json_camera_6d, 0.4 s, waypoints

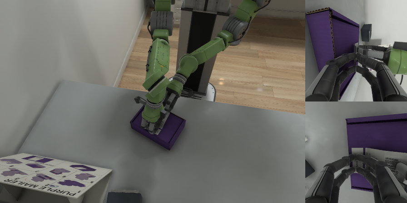R -3 112 853, -6 69 72, 54 -58 61, 1, tips 19 -10 146, 18 7 145, -18 8 146, -18 -10 147. L 42 43 878, -48 87 -12, -24 -27 -93, 0, tips 18 4 145, 18 -5 145, -18 -5 145, -18 5 145. Base. Camera 1643, -3 -57 -82
{"right": {"position": [-0.003, 0.112, 0.853], "rotation": [-0.839, -0.425, 0.338, 0.540, -0.585, 0.605], "gripper": 0.001, "thumb": [0.019, -0.010, 0.146], "index": [0.018, 0.007, 0.145], "middle": [-0.018, 0.008, 0.146], "ring": [-0.018, -0.010, 0.147]}, "left": {"position": [0.042, 0.043, 0.878], "rotation": [0.842, 0.423, -0.335, -0.238, -0.266, -0.934], "gripper": 0.000, "thumb": [0.018, 0.004, 0.145], "index": [0.018, -0.005, 0.145], "middle": [-0.018, -0.005, 0.145], "ring": [-0.018, 0.005, 0.145]}, "base": [0.000, 0.000, 0.000]}

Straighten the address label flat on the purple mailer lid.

{"right": {"position": [-0.003, 0.116, 0.862], "rotation": [-0.839, -0.428, 0.335, 0.541, -0.590, 0.600], "gripper": 0.012, "thumb": [0.019, -0.010, 0.147], "index": [0.018, 0.018, 0.150], "middle": [-0.018, 0.017, 0.150], "ring": [-0.018, -0.010, 0.147]}, "left": {"position": [0.042, 0.043, 0.877], "rotation": [0.842, 0.424, -0.334, -0.237, -0.265, -0.935], "gripper": 0.000, "thumb": [0.018, 0.007, 0.145], "index": [0.018, -0.007, 0.145], "middle": [-0.018, -0.007, 0.145], "ring": [-0.018, 0.007, 0.145]}, "base": [0.000, 0.000, 0.000]}
